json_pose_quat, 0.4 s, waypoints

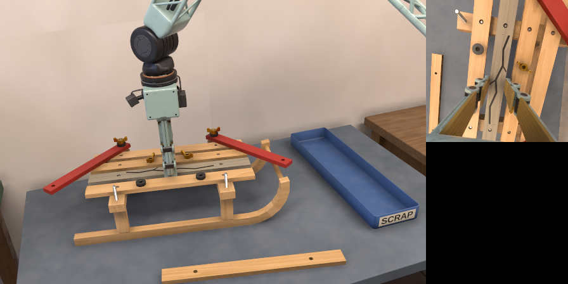R 796 281 163, 0 0 -100, 87 -50 0, 39. Base. Camera -97 773 764, 72 -52 -47, -61 -79 -5
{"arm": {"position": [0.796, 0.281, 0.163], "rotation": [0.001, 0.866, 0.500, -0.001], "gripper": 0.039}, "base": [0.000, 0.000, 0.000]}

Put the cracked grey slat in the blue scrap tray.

{"arm": {"position": [0.796, 0.281, 0.177], "rotation": [0.001, 0.866, 0.500, 0.000], "gripper": 0.029}, "base": [0.000, 0.000, 0.001]}
